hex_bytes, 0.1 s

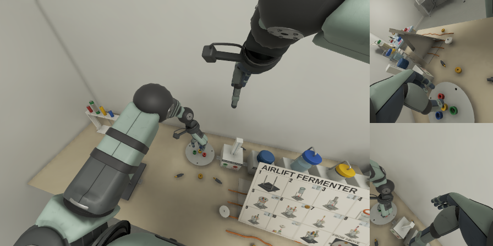R 134 204 301, 0 100 0, 27 0 96, 81, tips 13 -10 103, 18 89 104, 3 90 105, -11 90 102. L 64 581 369, -11 99 5, -89 -12 43, 17, tips 13 -19 104, 13 -60 105, 6 -37 62, -8 -34 55. Base. Camera 717, 0 73 68, 100 0 0

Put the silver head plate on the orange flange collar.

7FB80080080080080000080080080080080080080080080080080080076674387B7DE7C7967CA3800800800800800800800800800800800800800800800
